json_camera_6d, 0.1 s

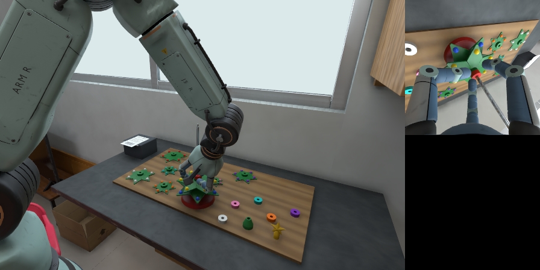R -17 134 660, -26 62 74, -43 -76 49, 30, tips 0 -12 132, 25 14 146, -25 14 147. Base. Camera 482, 0 -93 -36
{"arm": {"position": [-0.017, 0.134, 0.660], "rotation": [-0.865, 0.186, -0.465, -0.427, -0.760, 0.490], "gripper": 0.030, "thumb": [0.000, -0.012, 0.132], "index": [0.025, 0.014, 0.146], "middle": [-0.025, 0.014, 0.147]}, "base": [0.000, 0.000, 0.000]}

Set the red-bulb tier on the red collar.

{"arm": {"position": [-0.035, 0.133, 0.649], "rotation": [-0.849, 0.193, -0.493, -0.449, -0.754, 0.479], "gripper": 0.030, "thumb": [0.000, -0.012, 0.132], "index": [0.025, 0.015, 0.147], "middle": [-0.025, 0.014, 0.146]}, "base": [0.000, 0.000, 0.000]}
